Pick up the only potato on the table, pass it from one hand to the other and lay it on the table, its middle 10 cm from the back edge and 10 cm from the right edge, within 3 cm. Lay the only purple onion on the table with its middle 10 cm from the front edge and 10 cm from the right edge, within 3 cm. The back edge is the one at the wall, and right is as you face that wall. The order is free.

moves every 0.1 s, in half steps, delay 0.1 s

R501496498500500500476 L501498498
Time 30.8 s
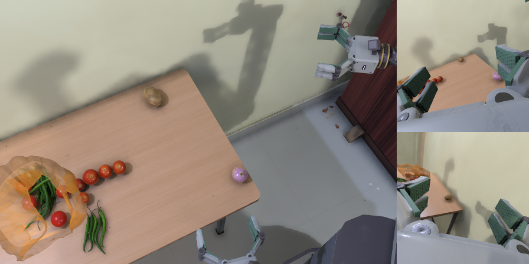C562 R581730431402508516516496599112e680789357 L518747319475507597597503525112e601800216

R490500497498502499500
R472504492497506495500
R449512488495508490500
R432518487495512488500 L501496496
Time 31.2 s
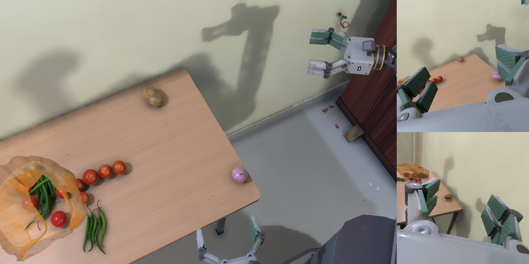C562 R575732431403512519519498598088e680789360 L518747319475507596597503525112e601800216

R418524485493514486500
R409526483492514485500
R405528485492514485500
R404530486492514485500
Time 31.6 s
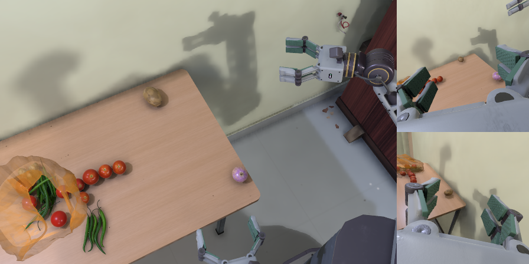C562 R556738428407524528529501596088e675788370 L518747319475507596597503525112e601800216

R405530485492514485500
R405530485492514485500e416508544
R404530486492514485500
R404532486492514485500
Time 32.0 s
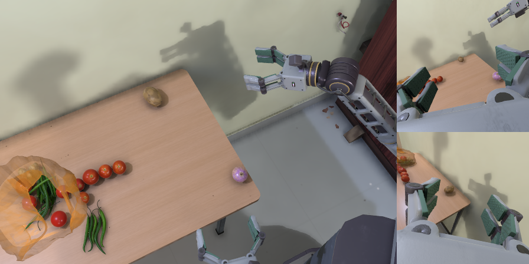C562 R536746426413535535539503592088e659789379 L518747319475507596597503525112e601800216

R404534486492514485500
R405534488493514486500
R420528489495512488500e430478543
R440522491495508490500e470454572
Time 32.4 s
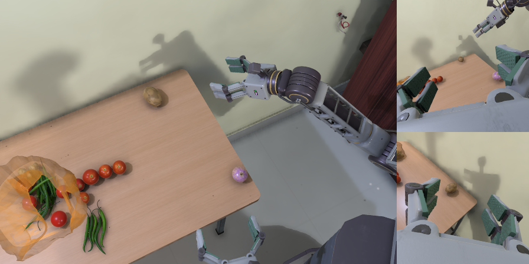C562 R516753424421545541548503588088e641787386 L518747319475507596597503525112e601800216

R454518495495506493500e491440584
R459516496495506493500e488440576
R456520496495506490500e474442565 L501498498
R444526495495508490500e456440557
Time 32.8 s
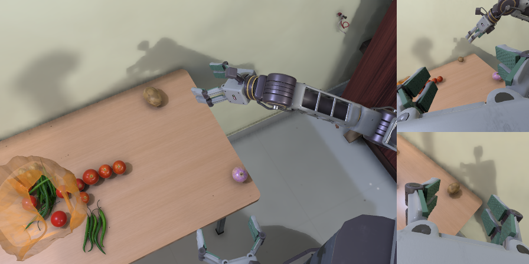C562 R506758424426551544553503585088e637775402 L518747319475507596597503525112e601800216

R433530495493510489500e440442546
R429536500492510488500e427450530
R426538503492510488500e419458515
R428542504492512488500e418468501
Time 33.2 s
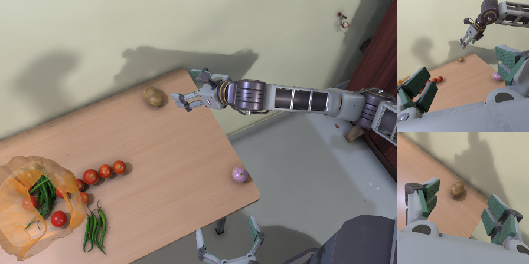C562 R491766424434559547560502580088e623765409 L518747319475507596597503525112e601800216

R431546507493512486500e417474490
R444544507493512486500e428478486
R461536509493510489500e446476493
R478522507495506493500e466478500
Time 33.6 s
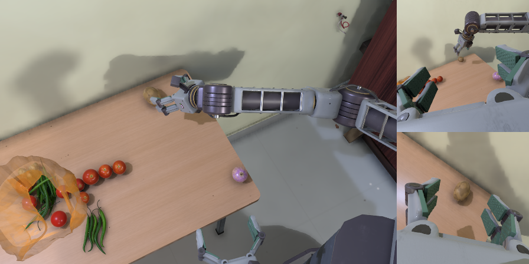C562 R479776427445567550567500574088e609759407 L518747319475507596597503525112e601800216

R493508505497502497500
R501500498
hold
hold
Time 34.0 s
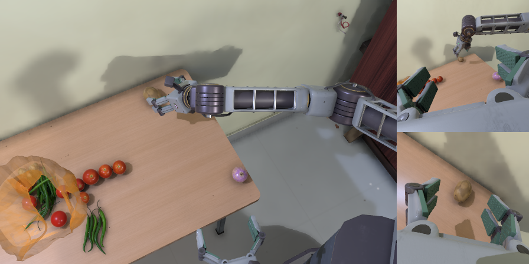C562 R478777427446568549567500574088e608758407 L518747319475507596597503525112e601800216

hold
hold
R501492498
R503492497
hold
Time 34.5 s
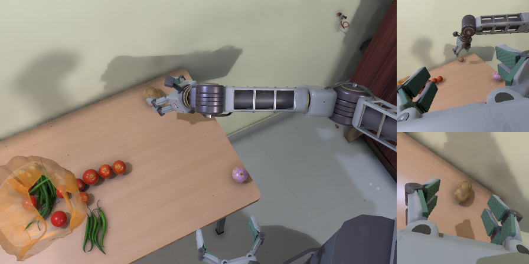C562 R478777427446568549567500574088e608758407 L518747319475507597597503525112e601800216

hold
hold
R490504497500508500500e477492493
R477512496500516500500e459484489
R468526510500522500500e449472488
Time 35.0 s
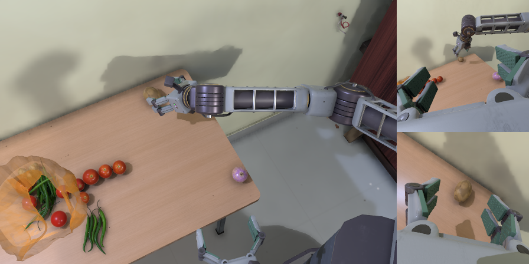C562 R478778427447568550569500572088e606757407 L518747319475507597597503525112e601800216

R468540528501526498500e447466489
R469546542500524500500e448468484
R470548545500518500500e450476478
R476542540500510500500e459476483
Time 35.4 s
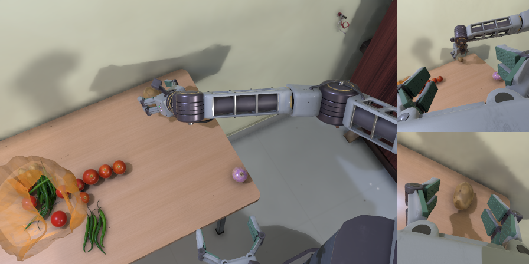C562 R470787434458569559581500558088e594750404 L518747319475507596597503525112e601800216

R481534531e471480488
R487520521e480484493
R492510512e485488495
R497502503e491494495
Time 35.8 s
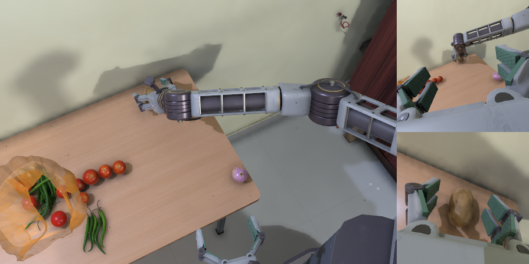C562 R466794440460569561583499556088e589747402 L518747319475507596597503525112e601800216

Re494498495
R501496498
hold
R501496498500500500460
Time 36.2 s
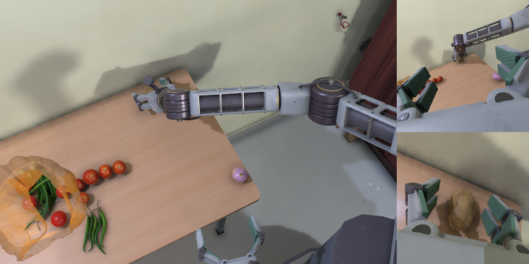C562 R466795441460569561583499556088e589746402 L518747319475507597597503525112e602799216

R503496497500500500460
R503496497500500500460
R501496498500500500460
R501494498502500501460
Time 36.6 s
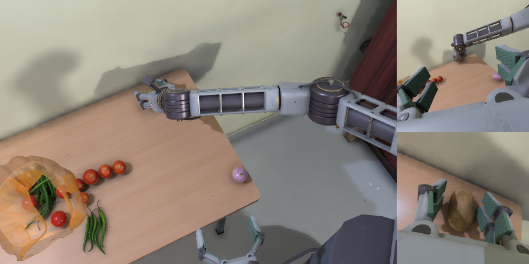C562 R466795440460569560583500556059e589746402 L518747319475507597597503525112e602799216

R501494498502500501490
R503492497500500500490
R504476493500500500490e496486505
R505458485e500470516
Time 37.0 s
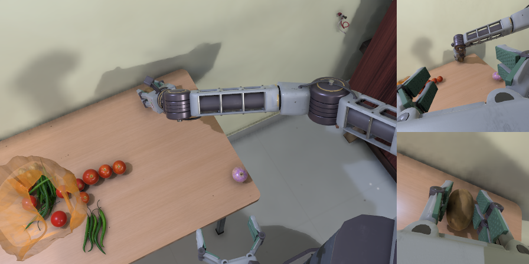C562 R466795440459569561583500556047e590745403 L518747319475507597597503525112e602799216

R509442465500492500500e509458529
R515440442498480499500e525466535
R522446419498470499500e538480535
R524460404500464500500
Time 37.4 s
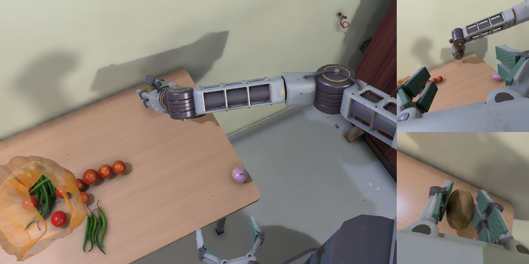C562 R468784432454568557577500563047e596739411 L518747319475507597597503525112e602799216

R526474396500462500500
R526482393500460500500
R524488392498460499500
R525496390498460499500
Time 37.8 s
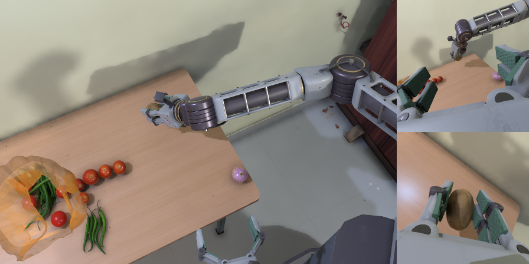C562 R472779411440568542557500582047e604738416 L518747319475507597597503525112e601800216

R527506391500460500500
R527514391500458500500
R524524395500458500500e515504505
R523532399500458500500
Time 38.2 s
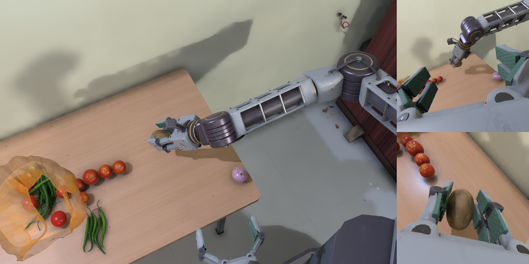C562 R478781389431568523531500595047e609739418 L518747319475507597597503525112e601800216

R521538413500460500500
R517546431500462500500
R510544454500466500500
R506538474499472502500
